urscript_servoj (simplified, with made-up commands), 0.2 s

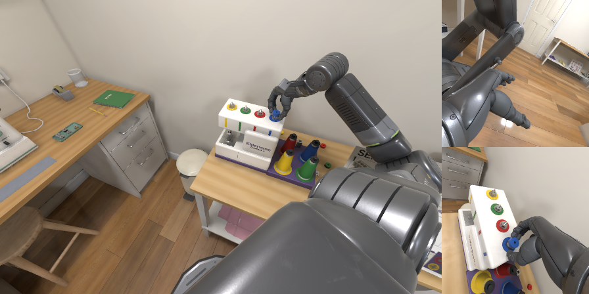R joints -25 62 49 119 61 -85 21, 334 -517 1023, -1 0 -100, 96 -28 -1, 32, tips 15 23 124, 24 70 125, 7 71 126, -10 40 66, -22 39 59. L joints -2 17 -27 30 41 -93 -107, -83 334 539, -77 44 -47, 51 86 -3, 96, tips 15 12 123, 21 -106 124, 4 -106 125, -13 -107 122, -28 -104 102. Torso joints 332. Base. Head -37 49. Camera 57 -49 1420, 51 -40 -76, -61 -80 1
right: servoj([-0.4327, 1.0772, 0.8487, 2.0798, 1.0684, -1.4775, 0.3656])
right: rq_move(170)
right: set_thumb([0.015, 0.023, 0.124])
right: set_index([0.024, 0.070, 0.125])
right: set_middle([0.007, 0.071, 0.126])
right: set_ring([-0.010, 0.040, 0.066])
right: set_little([-0.022, 0.039, 0.059])
left: servoj([-0.0271, 0.3020, -0.4631, 0.5253, 0.7128, -1.6302, -1.8690])
left: rq_move(0)
left: set_thumb([0.015, 0.012, 0.123])
left: set_index([0.021, -0.106, 0.124])
left: set_middle([0.004, -0.106, 0.125])
left: set_ring([-0.013, -0.107, 0.122])
left: set_little([-0.028, -0.104, 0.102])
set_torso([0.332])
set_base([0.000, 0.000, 0.0000])
set_head([-0.6499, 0.8508])

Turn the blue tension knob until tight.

right: servoj([-0.4142, 1.0982, 0.8732, 1.8918, 1.4203, -1.4385, -0.2584])
right: set_middle([0.007, 0.071, 0.125])
right: set_little([-0.021, 0.039, 0.059])
left: servoj([-0.0268, 0.3019, -0.4632, 0.5245, 0.7128, -1.6304, -1.8692])
set_base([0.000, 0.000, 0.0001])
